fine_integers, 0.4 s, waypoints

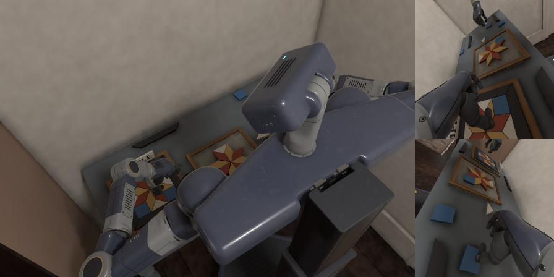R 337 -340 47, -1 1 -100, 41 91 0, 22, tips 16 21 106, 17 72 107, 6 44 74, -10 40 66, -21 39 60. L 371 223 86, 0 -1 -100, -26 97 0, 33, tips 16 -14 108, 16 -80 110, 6 -43 74, -10 -40 66, -22 -39 59. Base. Camera -238 335 1133, 54 -25 -81, -52 -85 -8
33725,-34012,4683,-6558,-30570,-123,2224,1637,2072,10586,1668,7236,10690,604,4356,7404,-961,3993,6567,-2085,3945,5953,37147,22309,8636,4149,-31118,79,3298,1553,-1377,10845,1593,-8002,10967,616,-4349,7423,-956,-4015,6566,-2157,-3937,5910,0,0,0

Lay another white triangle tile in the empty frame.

35870,-45397,3688,-9318,-30008,-69,2281,1634,2040,10635,1659,7366,10720,625,4359,7437,-964,3988,6564,-2138,3950,5938,37135,22308,8658,4148,-31119,74,3307,1548,-1370,10850,1593,-8018,10970,618,-4365,7366,-957,-4018,6579,-2141,-3933,5905,-19,-1,-1
